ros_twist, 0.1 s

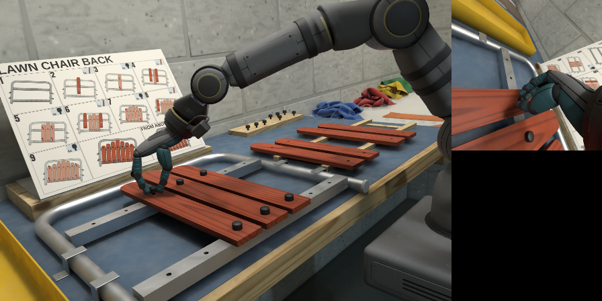R 464 415 55, 7 8 -99, 70 71 10, 10, tips 12 28 104, 20 50 105, 5 51 105. Base. Camera -104 725 289, 73 -63 -27, -67 -73 -10

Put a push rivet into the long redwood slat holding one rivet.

twist: {linear: {x: 0.014, y: 0.013, z: 0.046}, angular: {x: -0.30, y: 0.28, z: -0.02}}
gripper: {position: 0.013}
thumb: {thumb_x: -0.001, thumb_y: -0.023, thumb_z: 0.003}
index: {index_x: 0.000, index_y: 0.013, index_z: 0.002}
middle: {middle_x: 0.000, middle_y: 0.000, middle_z: 0.000}
cmd_vel: {linear: {x: 0.000, y: 0.000}, angular: {z: 0.00}}
